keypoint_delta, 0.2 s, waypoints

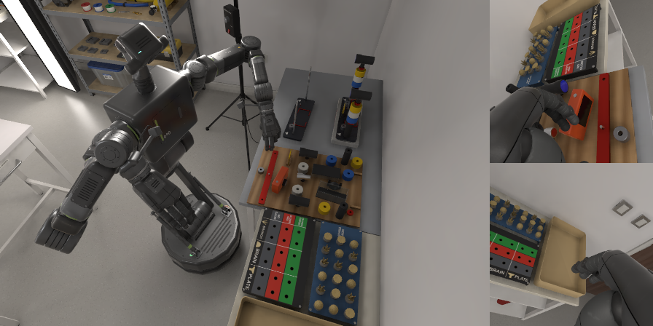R -218 676 381, 0 100 0, 84 0 -54, 96, tips 15 -12 123, 21 106 124, 4 106 125, -13 107 122, -28 104 102. L 51 958 849, 0 100 0, -24 0 97, 46, tips 15 -16 124, 24 -77 125, 7 -77 126, -10 -40 66, -21 -39 59. Base. Camera 1126, -4 79 61, 100 5 0

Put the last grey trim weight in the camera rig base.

R500500500 L485533476508500506489500494t500500500i500500500m500500500r500500499l500500500 B500500500
